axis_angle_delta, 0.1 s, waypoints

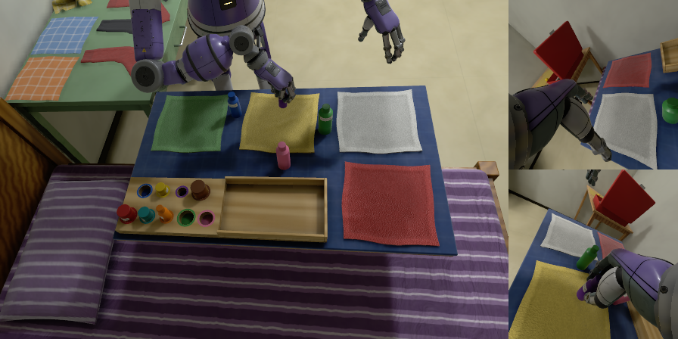R 334 79 130, 0 1 -100, 73 69 0, 20, tips 15 29 124, 25 65 126, 6 63 125, -10 43 56. L 363 359 243, 0 0 -100, -94 -34 0, 96, tips 15 12 123, 21 -106 124, 4 -106 125, -13 -107 122. Base. Camera 1094 -92 992, -52 2 -85, 25 96 -13

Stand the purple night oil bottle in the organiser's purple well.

right position: 2.1 -5.2 0.1; rotation: -0.05 0.00 -1.00 8.8; gripper: 0.5; thumb: 0.2 1.7 -0.6; index: -0.2 -1.1 -0.3; middle: 0.0 -0.7 -0.3; ring: 0.0 0.0 0.0
left position: 0.0 0.0 0.0; rotation: 0.70 0.40 -0.59 0.5
base: 0.0 0.0 0.0
